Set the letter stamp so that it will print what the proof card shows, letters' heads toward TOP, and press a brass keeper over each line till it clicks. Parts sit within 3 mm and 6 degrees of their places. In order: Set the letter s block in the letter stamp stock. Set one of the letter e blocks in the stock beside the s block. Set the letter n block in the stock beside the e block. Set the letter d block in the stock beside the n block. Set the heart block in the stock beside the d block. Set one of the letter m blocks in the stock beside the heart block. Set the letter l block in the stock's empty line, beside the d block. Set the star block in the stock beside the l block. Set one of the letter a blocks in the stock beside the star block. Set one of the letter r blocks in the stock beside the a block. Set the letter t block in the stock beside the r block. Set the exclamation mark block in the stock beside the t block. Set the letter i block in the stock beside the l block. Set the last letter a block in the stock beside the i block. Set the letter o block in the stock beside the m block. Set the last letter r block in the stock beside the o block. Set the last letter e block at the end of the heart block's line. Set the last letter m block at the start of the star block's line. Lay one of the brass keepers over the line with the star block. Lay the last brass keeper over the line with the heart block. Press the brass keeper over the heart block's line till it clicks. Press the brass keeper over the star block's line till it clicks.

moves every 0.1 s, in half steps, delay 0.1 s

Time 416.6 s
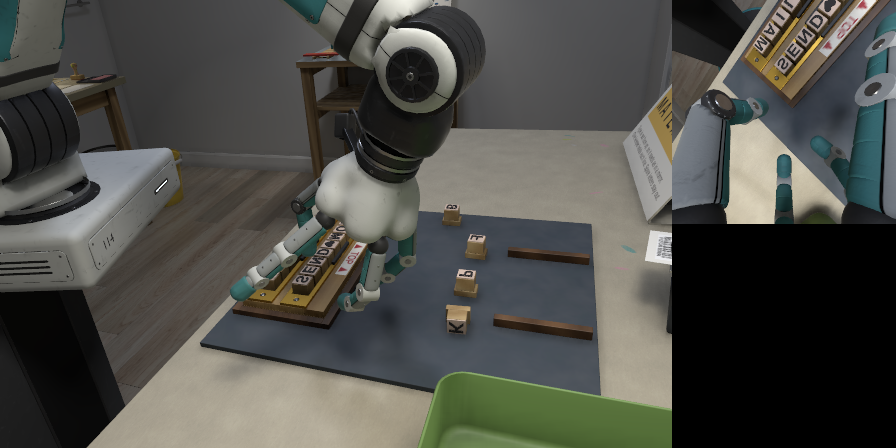C527 R495576377463588529570547446062t500461647i610464632m523531647r477532647l387463629e440467398

R521498502500544500500
R530500503501556502500
R534500502504566502500
R540500503507572502500
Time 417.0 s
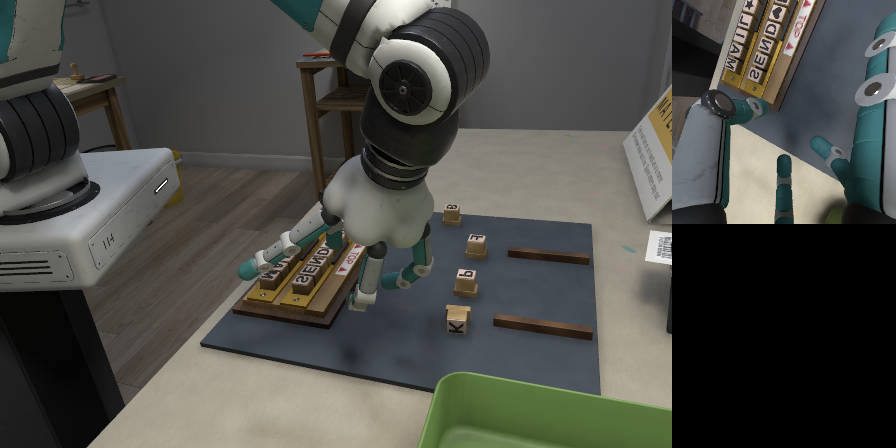C527 R501576378474588540546548425062t500461647i610464632m523531647r477532647l387463629e440468396

R542500503511574502500
R546504505517570502500
R546506505521564502500
R546512505523554498500
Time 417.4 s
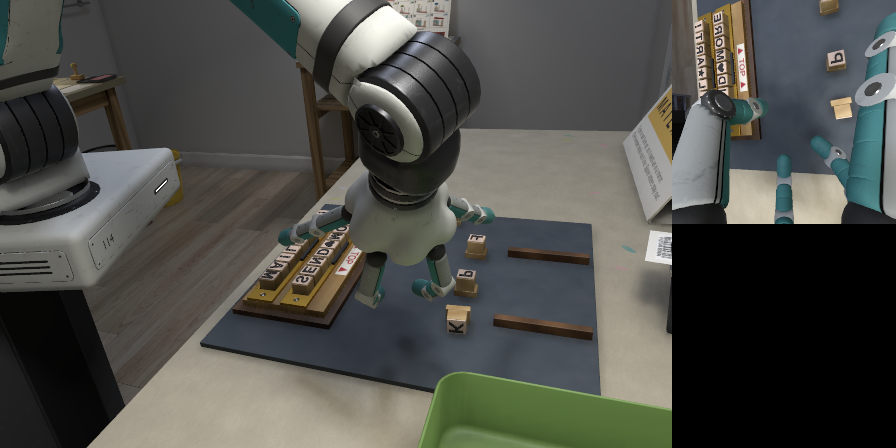C527 R512576380498583556502556417062t500461647i610464632m523531647r477532647l387463629e440469392

R545516504524544495500
R542518506525530494500
R538518504524516492500
R532518503520506493500
